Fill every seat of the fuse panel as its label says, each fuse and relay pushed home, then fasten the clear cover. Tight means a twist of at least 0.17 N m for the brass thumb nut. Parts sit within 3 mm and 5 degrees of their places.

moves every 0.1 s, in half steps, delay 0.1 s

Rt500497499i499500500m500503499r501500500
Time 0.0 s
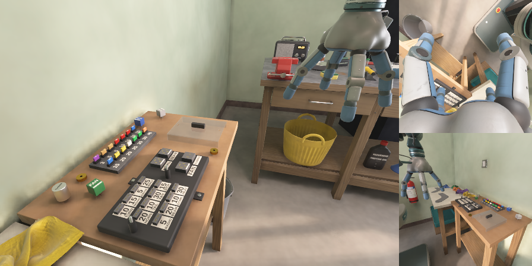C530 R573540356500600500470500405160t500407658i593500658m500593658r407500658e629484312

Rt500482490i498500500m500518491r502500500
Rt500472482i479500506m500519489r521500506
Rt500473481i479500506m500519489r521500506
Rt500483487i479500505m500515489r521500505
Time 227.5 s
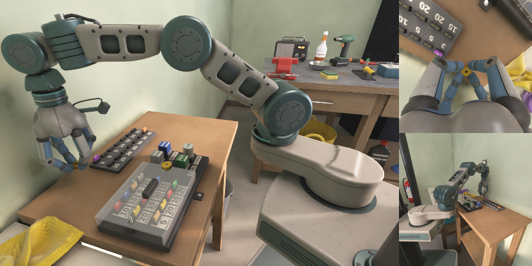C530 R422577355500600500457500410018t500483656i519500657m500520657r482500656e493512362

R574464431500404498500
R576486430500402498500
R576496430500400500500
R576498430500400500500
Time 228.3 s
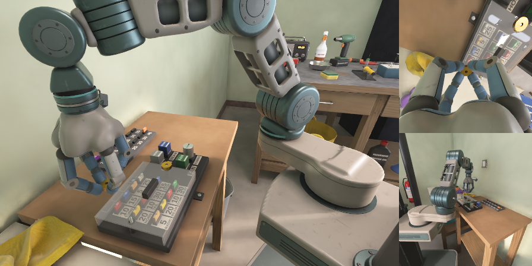C530 R454571326500600500583500444018t500483656i519500657m500520657r482500656e518497356

R564516442500416498500
R546522460500440498500
R522520481498472500500
R505514495
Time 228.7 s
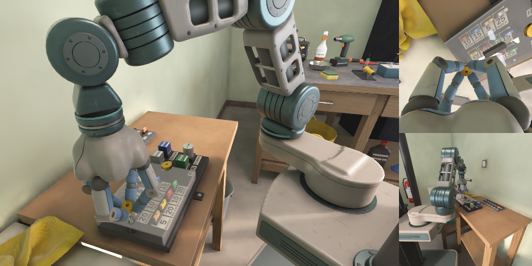C530 R465574315500600501600500492018t500483656i519500657m500520657r482500656e525494353

hold
hold
hold
hold
R498504500
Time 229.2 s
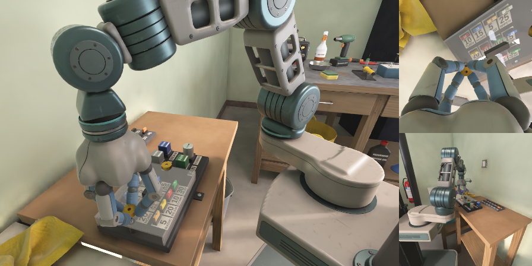C530 R466576315500600500600500493018t500483656i519500657m500520657r482500656e525494353

R496508500
R498508500
R498508500
R500508500t500518490i470501481m500469481r529501482
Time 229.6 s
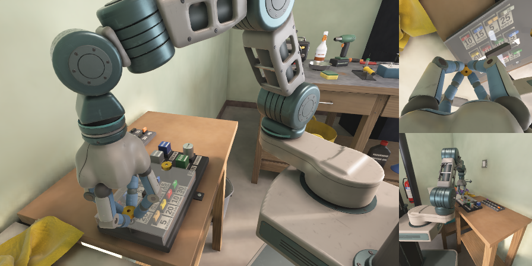C530 R465577315500600500600500493018t500483656i519500657m500520657r482500656e524495353

R500510500i470501481r529501482
R500508500i470501481r529501482
R500508500500502500500i470501480m500469480r529501481
R500504500500512500500i470501481r529501481
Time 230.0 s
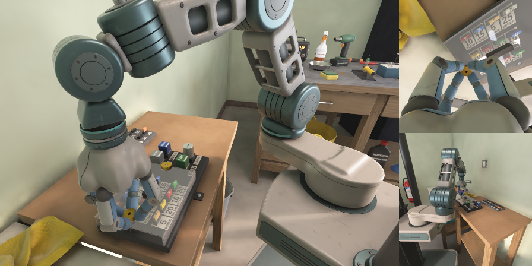C530 R465579315500600500600500493018t500483656i519500657m500520657r482500656e524495353

R500502500500528500500
R500502500500562500500
R500500500500594500500e498506500
R500500500500612500500i470501481r529501481
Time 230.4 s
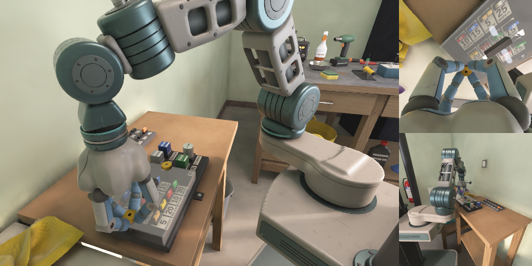C530 R465579315500600500595500470018t500483656i519500656m500520656r482500656e524495353

R500502500500616500500i470501481r529501482
R500502498500616500500i470501481r529501481
R500500498500616500500i470501481r529501481
R498502498500616500500i470501481r529501481
